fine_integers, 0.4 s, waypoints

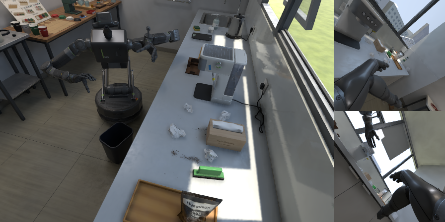R 583 -107 805, 72 59 -35, 2 49 87, 96, tips 15 -12 123, 21 106 124, 4 106 125, -13 107 122, -28 104 102. L 545 269 1013, 79 -61 -9, -61 -79 5, 96, tips 15 12 123, 21 -106 124, 4 -106 125, -13 -107 122, -28 -104 102. Base. Camera 1694 198 1583, -71 16 -68, 15 99 7
58292,-10742,80538,5417,20778,11972,9600,1497,-1206,12306,2110,10568,12423,396,10636,12531,-1254,10672,12161,-2813,10439,10221,54546,26863,101330,19310,-6053,17311,9600,1503,1196,12309,2112,-10567,12423,395,-10620,12529,-1257,-10690,12154,-2815,-10439,10221,0,0,0

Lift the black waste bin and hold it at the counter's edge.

57536,-8124,59208,9534,24859,9546,9600,1492,-1200,12307,2113,10562,12425,393,10631,12533,-1256,10666,12164,-2814,10435,10224,54536,26827,101304,19298,-6069,17320,9600,1502,1195,12310,2112,-10563,12425,395,-10616,12531,-1257,-10692,12153,-2815,-10437,10222,-39,48,2
